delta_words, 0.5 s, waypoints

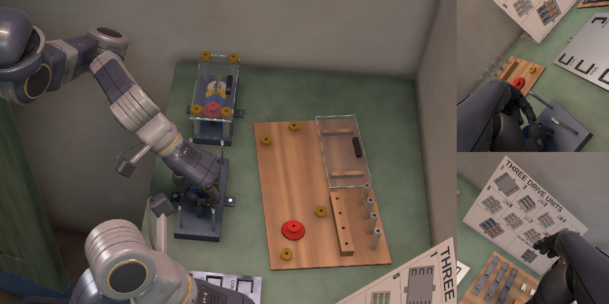R 4 861 395, 0 100 0, 100 0 -9, 96, tips 15 -12 123, 21 106 124, 4 106 125, -13 107 122, -28 104 102. L -41 1097 783, 8 100 -1, -92 8 39, 0, tips 18 -37 106, 19 -53 108, 7 -43 70, -10 -41 63, -22 -40 56. Base. Camera 1166, 1 77 64, 100 -1 0

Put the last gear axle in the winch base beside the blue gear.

R right 0 tipaway 0 L right 0 tipaway 0 open 6t500505500i499493500m500500501r500500501l501500500 B500500500
